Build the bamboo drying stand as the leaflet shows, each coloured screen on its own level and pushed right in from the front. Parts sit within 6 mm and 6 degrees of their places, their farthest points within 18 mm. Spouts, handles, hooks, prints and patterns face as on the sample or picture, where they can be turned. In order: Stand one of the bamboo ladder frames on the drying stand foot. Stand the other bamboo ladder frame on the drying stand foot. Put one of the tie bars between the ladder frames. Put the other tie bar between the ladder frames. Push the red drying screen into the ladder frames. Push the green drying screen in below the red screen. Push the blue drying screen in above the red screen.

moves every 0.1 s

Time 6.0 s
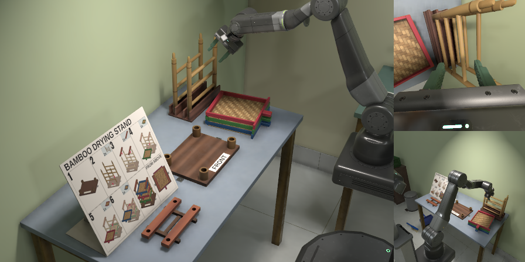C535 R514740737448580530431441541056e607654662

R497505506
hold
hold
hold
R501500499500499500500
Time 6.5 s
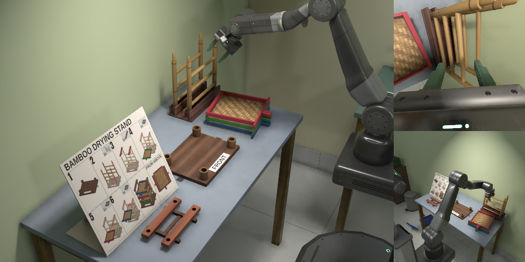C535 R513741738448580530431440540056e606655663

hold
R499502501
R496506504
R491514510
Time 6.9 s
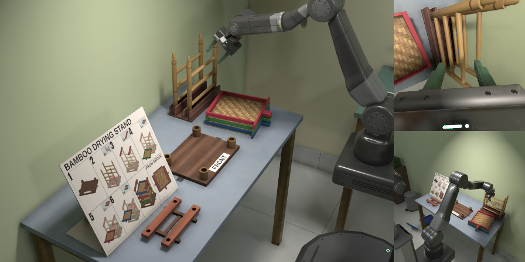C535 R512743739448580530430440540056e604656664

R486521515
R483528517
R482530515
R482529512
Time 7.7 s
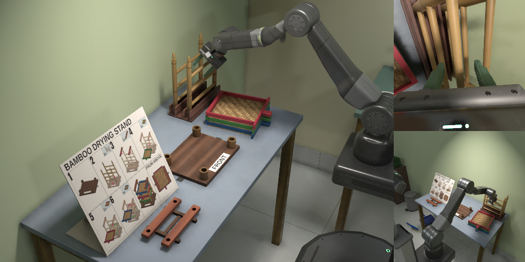C535 R498764750448580529431440540053e589674675

R499503501501500500460
R500499499500500500470
hold
hold
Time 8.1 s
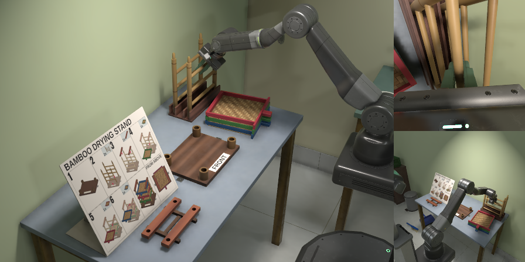C535 R497765750448580530430440540014e588676676

hold
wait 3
R502498499
R502498498
hold
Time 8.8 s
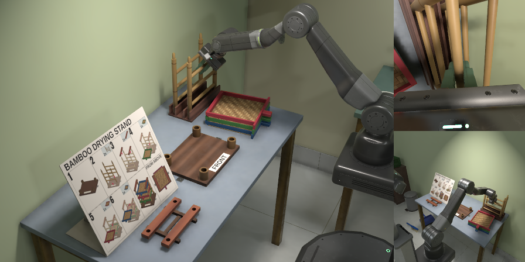C535 R498765750448580530431440539013e588675675

hold
hold
R501491499
R501482499
R501471499
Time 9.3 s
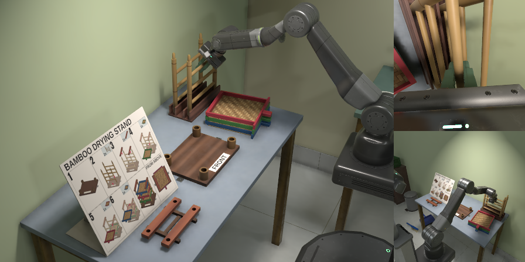C535 R498762750448580530430440540013e589674675

R500467498
R498473490
R494482478
R489489464
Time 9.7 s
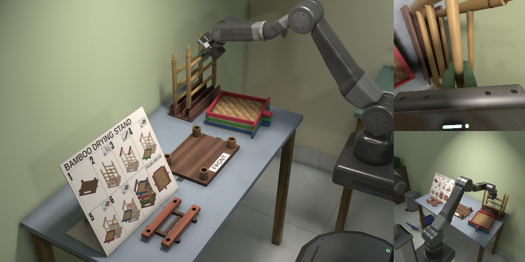C535 R496751746448580529430440540013e591669671

R486490455
R485492450
R485493448
R485495448500499500500
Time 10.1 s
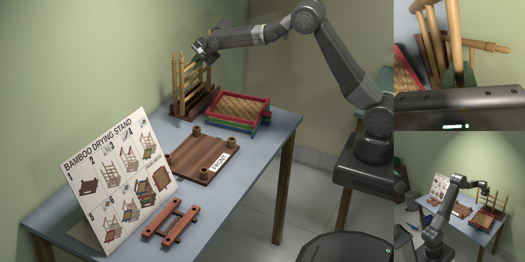C535 R491748728448580530430440540013e591664660

R485496448
R485497449
R486497448
R488498448
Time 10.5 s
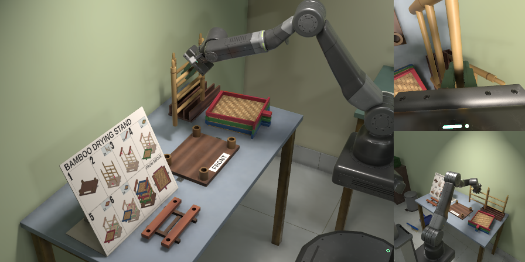C535 R484747706448580530430440539013e590662649

R489499448
R491503448
R494506448
R497507450
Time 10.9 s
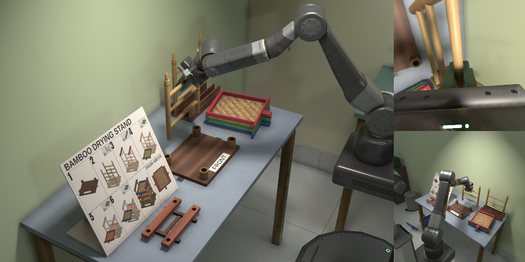C535 R479748680448580530430440539013e589661638

R498506455
R499505466
R500504478
R501502490
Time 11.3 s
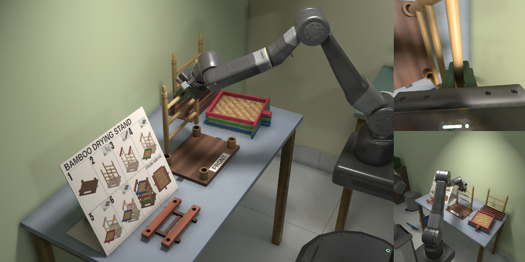C535 R478751665448580530430440539013e588661632

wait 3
R501498500
hold
R501498501
hold
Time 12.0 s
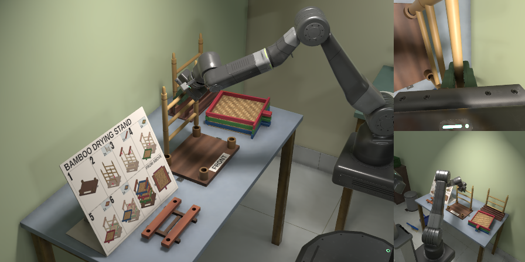C535 R478751664448580529430440539013e588661631

hold
R502499500
hold
R502501500500501500500
R501506500
R501511500
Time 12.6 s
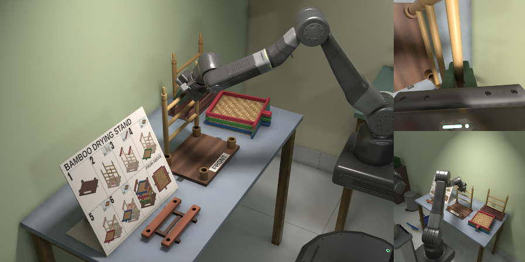C535 R478752664448580530430440540013e588662631

R501512501
R502512501
R502514501
R501520500
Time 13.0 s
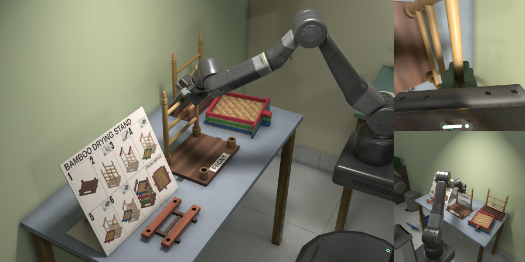C535 R478756664448580530431440539014e586663632

R500525501
R500526501
R501523500499501499500
R501518500
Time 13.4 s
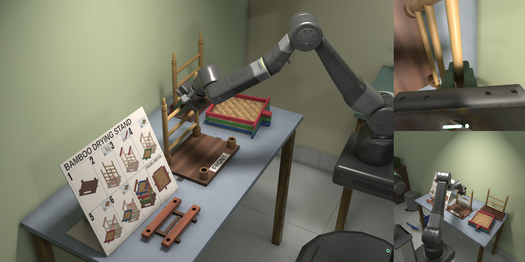C535 R477764664448580530431440540014e583666632

R501513500500500499500
hold
hold
R502508500500500499500
R502505500500500499527
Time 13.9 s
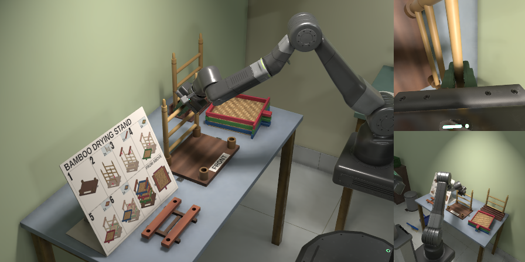C535 R478764664447580530431439540013e583666632

R502502500500501500500
R502500500
R501497500
hold
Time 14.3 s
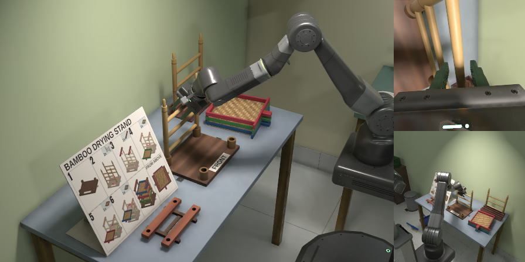C535 R478764664447580530432439541040e583666632

hold
hold
R501499501
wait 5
R502500501
hold
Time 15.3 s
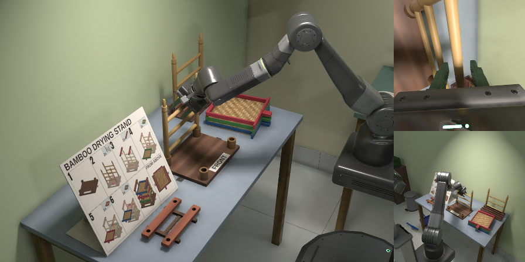C535 R478764664448580530432439541040e583666632

hold
hold
R506493498
R511485495500500500515
R516476494
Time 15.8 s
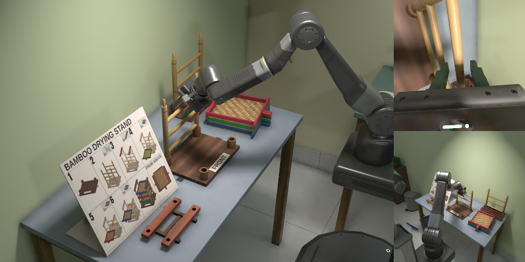C535 R480761664448580530432439541040e585664632

R519471496
R520465506
R521461518
R522460527
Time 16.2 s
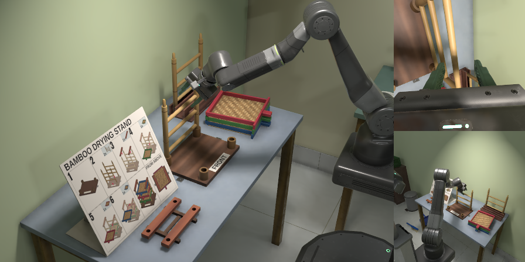C535 R488747666447579530432439540055e596655632

R524462532
R523466536500499501500
R522471541
R518481547
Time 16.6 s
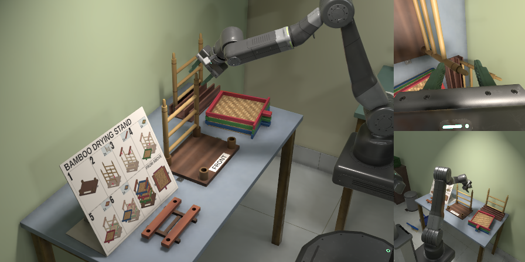C535 R496734679446579530432439540055e608648638

R513490552501500500500
R508500554
R505507553
R501512553
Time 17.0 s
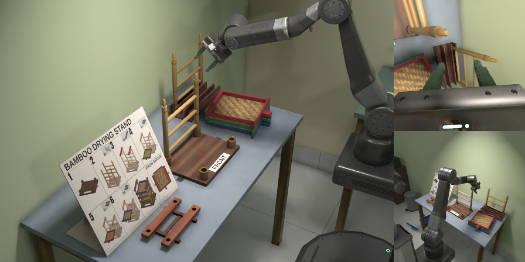C535 R501731701446579530431439539055e607650647

R498514552
R496515552
R495516551501500501500
R494516551
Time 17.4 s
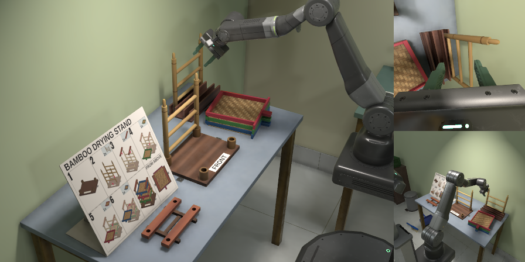C535 R499739727446579530432438539055e599657659

R493516550
R492516548
R492515543
R493512532
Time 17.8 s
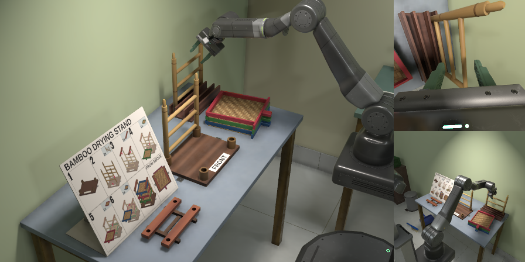C535 R495746748446579530432438539055e592669671

R495508520
R497504508
R500500502
hold
